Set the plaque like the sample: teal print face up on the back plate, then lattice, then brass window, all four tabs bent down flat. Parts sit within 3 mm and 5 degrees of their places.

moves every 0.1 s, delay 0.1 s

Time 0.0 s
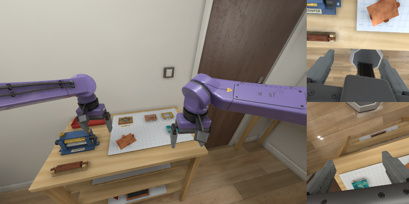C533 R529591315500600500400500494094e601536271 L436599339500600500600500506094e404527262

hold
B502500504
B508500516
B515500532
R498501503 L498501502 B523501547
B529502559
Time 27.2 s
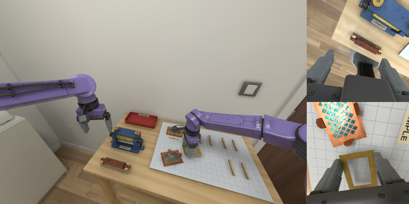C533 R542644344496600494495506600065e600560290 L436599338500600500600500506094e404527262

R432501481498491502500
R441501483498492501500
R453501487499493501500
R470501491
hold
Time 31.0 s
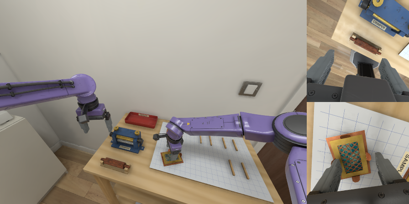C533 R522646342499599511483489598068e588557295 L436599338500600500600500506094e404527262

R500518499
R500513499500500500497
R500513498501500500500
R501512497503500501495
R501512497504500501500
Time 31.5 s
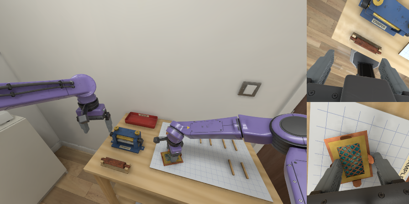C533 R523650342498599512482488598065e588559297 L436599339500600500600500506094e404527263

R501512497505500501494
R501512496505500501500
R501512497504500501495
R501513496
R501513497501500500493
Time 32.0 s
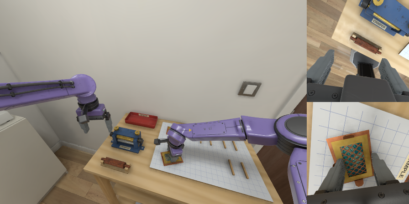C533 R523649341497599517482483597054e590558296 L436599339500600500600500506094e404527263

hold
R500513499499500500500
R500514500495500499500
R501515500490501498500
R501516500485501497500
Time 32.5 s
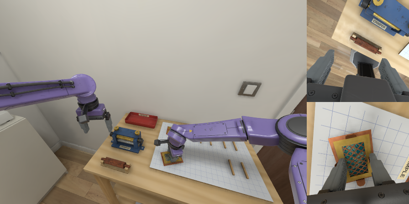C533 R523650340498599516482484597046e590558296 L436599339500600500600500506094e404527263

R501516500482501497500
R500515500483500497500
R500514500488500498500
hold
R500515500494500499500
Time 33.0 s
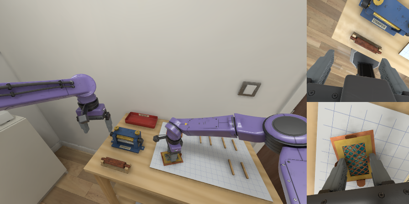C533 R523650340501600498482502598046e585560300 L436598339500600500600500506094e404527264

hold
hold
hold
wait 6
R500496500500500500500
R500480499503500501500
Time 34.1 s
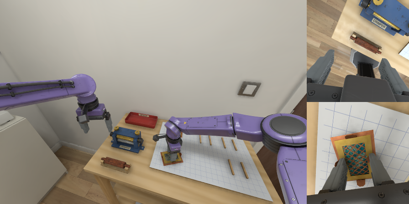C533 R523650340501600496482504598046e585560300 L436598339500600500600500506094e404527264

R501476495504500501500
R501477491503500501522
R502489486498500499500
R502500487493501498500
R501510492490500498500
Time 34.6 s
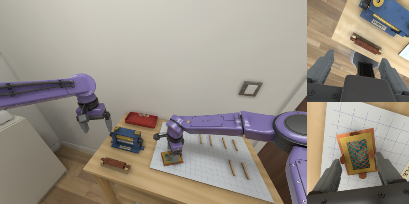C533 R523644337501600500482500598069e588556295 L436599338500600500600500506094e404527262

R501517497490500498500
R500520499
R500521499498500500500
R500517499
R500514500500500500497
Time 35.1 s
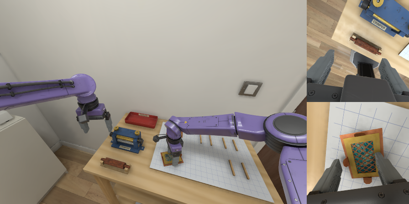C533 R524649335503599490483511598068e585559298 L436599338500600500600500506094e404527262

R500513502498500500500
R500512501495500499496
R500512502494500499500
R500512502493500499495
R500512503493500499500
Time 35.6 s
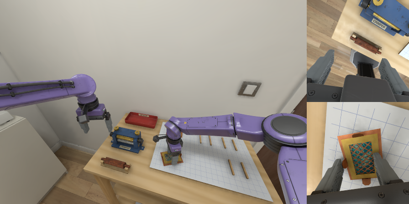C533 R523649337502600491483509598061e585560299 L436599339500600500600500506094e404527263

R500512502494500499494
R500513503
R500513503497500500492
R500513502498500500500
R501513500499500500500
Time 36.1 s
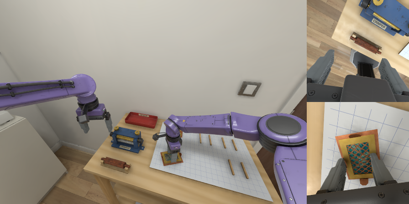C533 R523649339503599488483512598048e583561300 L436599339500600500600500506094e404527263

R501514500503500500500
R501515500507500501500
R501516499511500502500
R501516499513499502500
R501516499511499502500
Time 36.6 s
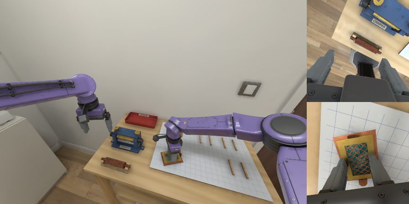C533 R523650339502600496483504599045e585560299 L436599339500600500600500506094e405527263

R501515499507499502500
hold
hold
hold
hold
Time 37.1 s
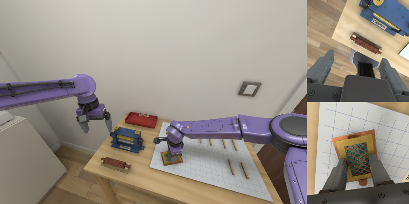C533 R523650339499600506483494598045e588559297 L436599339500600500600500506094e404527263

hold
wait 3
R501516499502500500500
hold
hold
hold
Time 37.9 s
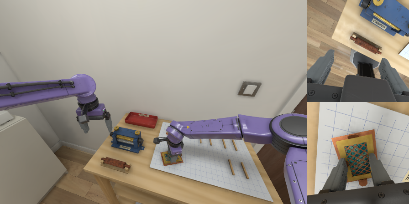C533 R523650339500600506483494598045e588559297 L436599339500600500600500506094e404527263

hold
hold
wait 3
R501497500497500499500
R500481500494504499500
R500477500494522499500e496487497
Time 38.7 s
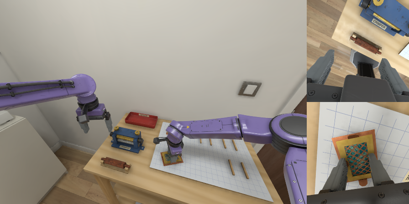C533 R523649338500600504483496598046e588558297 L436599339500600500600500506094e405527263

R499478500497543500515
R499488498499560500500
R499496499501568500520
R500499501501571500500
R500500501501573500516
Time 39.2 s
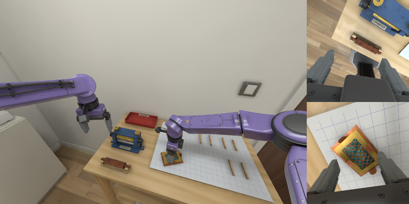C533 R523644338501600500544499590077e587556296 L436599339500600500600500506094e405527263

R500500500501573501500
R501500500501570500500
R507502502502552497500
R514505504503531493500
R514511504503513491500
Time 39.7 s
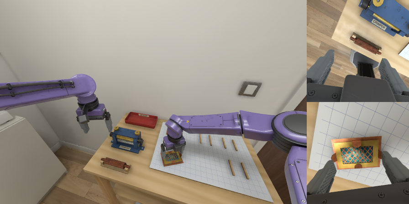C533 R524644338503600500597497524093e587556296 L436599339500600500600500506094e404527263

R509516503502504492500
R504519501501501494500
R501520500
R500517500
R500513499
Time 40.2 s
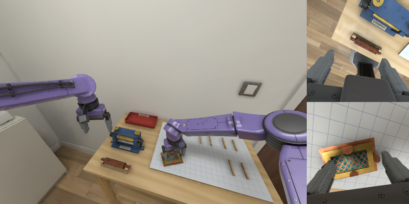C533 R527649339511599502598489517093e584557298 L436599339500600500600500506094e404527262

R499512499
R498511499500500497496
R497511499500500495500
R496510499500500494492
R496510499
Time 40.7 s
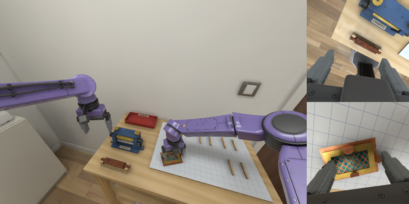C533 R526650340510599503598490517091e583557299 L435599339500600500600500506094e404527263

R495511499500500495488
R494511499
R496512499499500497491
R497512499
R499512499499500499500
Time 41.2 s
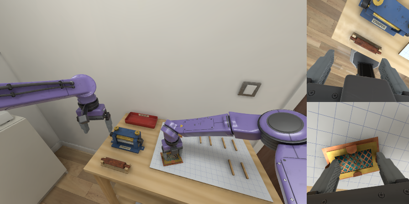C533 R524650340512599503598487517072e581557299 L436599339500600500600500506094e404527263

R500513500499500502500
R500514500498500506500
R500515500497500510500
R500515500497500512500
R501514500497500512500
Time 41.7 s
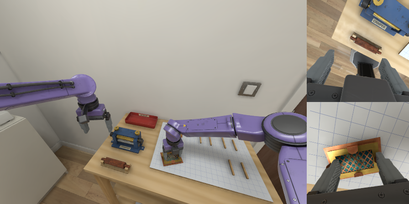C533 R524651340504600502598496517071e585559299 L436599339500600500600500506094e404527263

R501514500498500510500
R502514500498500508500
hold
hold
R501516500
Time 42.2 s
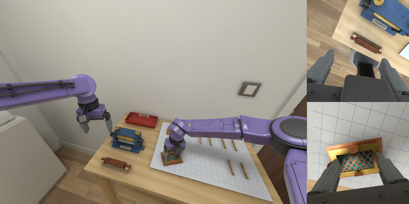C533 R524650340497600501598503517072e590561298 L436599339500600500600500506094e405527264

hold
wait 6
R501496500499500500500
R499480500499500496500
R494475498
R488477497500501498521
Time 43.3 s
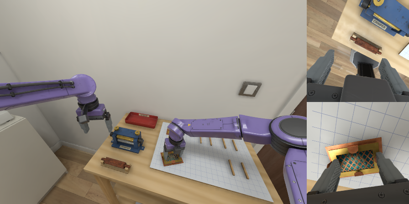C533 R524649339499600500599501517072e589560297 L436599338500600500600500506094e405527262

R485489494500501502500
R486500496500501505500
R491510498499500507500
R496517500499500508500
R499520500
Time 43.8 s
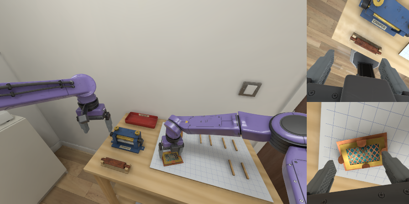C533 R520645338497600500599503516093e588558297 L436599339500600500600500506094e405527263

R500521499
R500517499
R501513500
R502512500499500501500
R503511500498500503495
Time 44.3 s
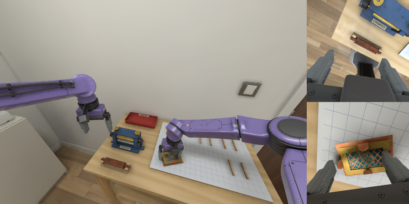C533 R519650338493600500598507516093e589561298 L436599339500600500600500506094e405527263

R505511500498500504500
R505510500498500506493
R505510500
R504511500498500505494
R505511500498500503500
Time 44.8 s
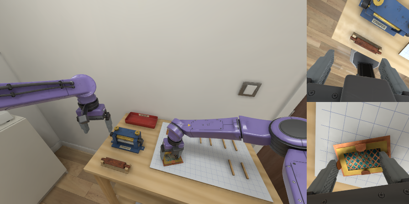C533 R521650339492600500598508516084e590562298 L436599339500600500600500506094e405527263

R504512500498500502492
hold
R502512500
hold
hold
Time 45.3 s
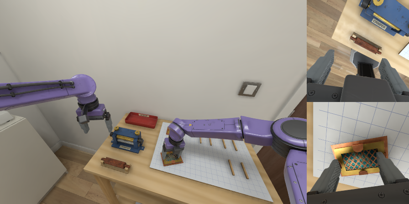C533 R522650339492600500598508516073e591562297 L436599339500600500600500506094e404527263

R501513500499500498500
R501514500500500494500e485497506
R501515500501500491500
R501516500501500490500
R500515500501500490500
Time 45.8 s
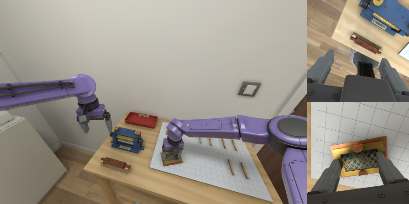C533 R522650339498600501599502516072e587560298 L436599339500600500600500506094e404527263

R500515500500500491500
R501515500500500492500
hold
hold
hold
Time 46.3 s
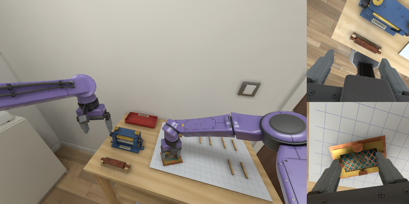C533 R521650339504600502599495516071e583558300 L435599339500600500600500506094e404527264

hold
hold
hold
hold
hold
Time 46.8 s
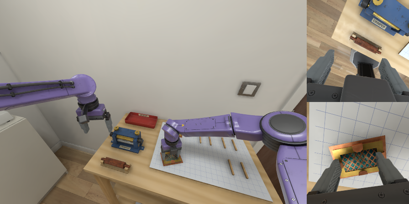C533 R521650339504600502599495516071e583558300 L435599339500600500600500506094e404527264

hold
hold
hold
hold
hold
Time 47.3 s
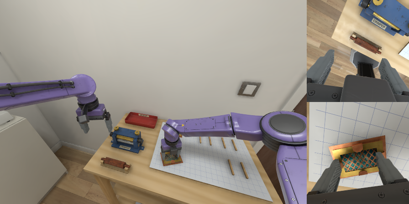C533 R521650339504600502599495516071e583558300 L435599339500600500600500506094e404527264

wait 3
R500497500499500499500
R500478499498500503500
R498461493
R496446486500500503516
R494442478
R493444476500500500517
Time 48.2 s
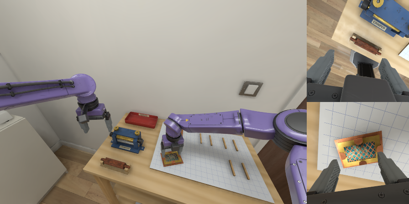C533 R521639336501600500599499516088e586554295 L436599338500600500600500506094e404527262

R494451479
R495459483
R497472488
R498484492500500500500
hold
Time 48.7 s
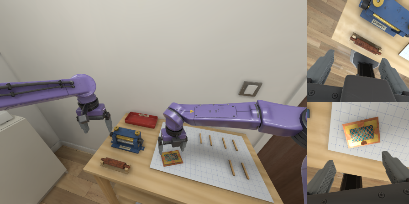C533 R519622329501600500599499516094e589546289 L436599338500600500600500506094e405527262

hold
hold
hold
hold
hold
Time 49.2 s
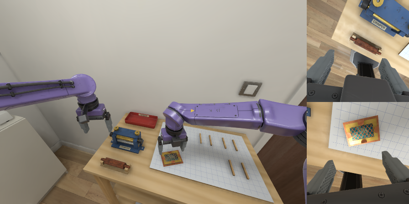C533 R519621328501600500599499516094e589545289 L436599338500600500600500506094e404527262

hold
hold
hold
hold
hold
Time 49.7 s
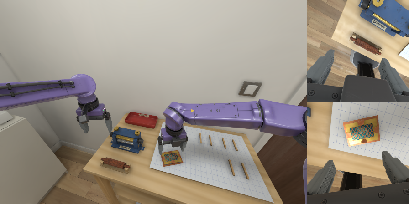C533 R519621328501600500599499516094e589545289 L436599338500600500600500506094e404527262

R500500500
done
